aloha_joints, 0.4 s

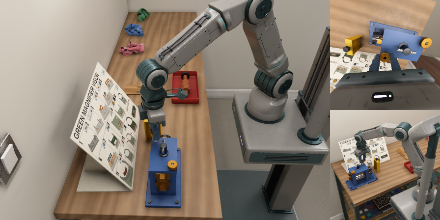R joints -33 25 -1 93 1 61 -165, 503 276 1047, 0 0 -100, -29 96 0, 28. Torso joints 526. Base. Camera 431 913 1684, 4 -76 -65, -100 -4 -2
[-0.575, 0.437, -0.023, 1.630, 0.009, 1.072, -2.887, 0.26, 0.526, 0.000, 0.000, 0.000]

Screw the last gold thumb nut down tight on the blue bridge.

[-0.597, 0.448, -0.061, 1.643, 0.037, 1.053, -2.912, 0.00, 0.526, 0.000, 0.000, 0.000]
